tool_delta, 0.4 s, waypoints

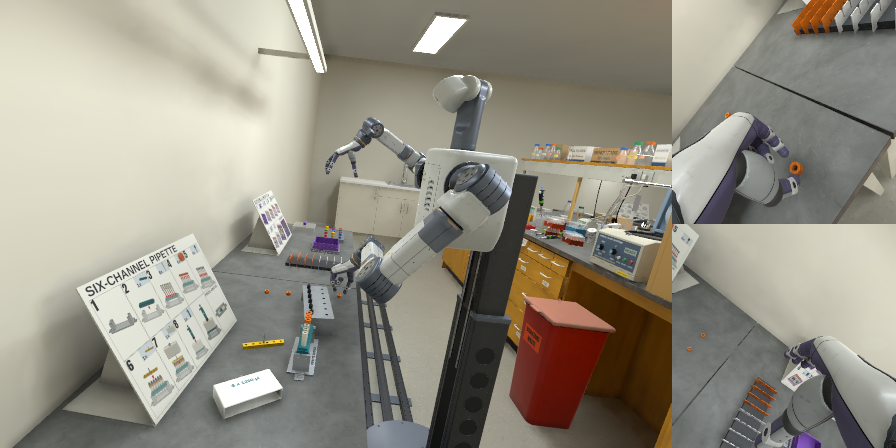R 37 103 1436, 0 100 0, -100 0 -2, 96, tips 15 -12 123, 21 106 124, 4 106 125, -13 107 122, -28 104 102. L 79 531 1240, 0 100 0, 91 0 -42, 14, tips 15 -26 124, 15 -67 126, 6 -44 74, -10 -40 66, -21 -39 59. Base. Camera 565, 3 22 98, 99 -12 0

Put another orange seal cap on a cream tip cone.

R500500501 L499500519501500499491t500494500i501508500m500501500r500500500l500500500 B500500499
